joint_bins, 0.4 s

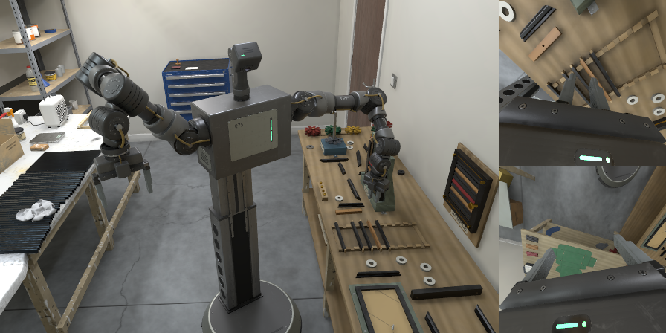R joints -5 140 7 97 -81 49 107, 378 -537 1450, 0 0 -100, 0 100 0, 110. L joints 44 84 -83 108 -59 -16 31, 266 559 951, -8 4 -100, 98 19 -7, 26. Torso joints 937. Base. Camera 1284 -655 2001, -76 42 -49, 50 86 -5

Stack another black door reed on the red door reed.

128 128 128 128 128 128 128 255 125 101 131 95 122 127 182 61 128 128 128 128
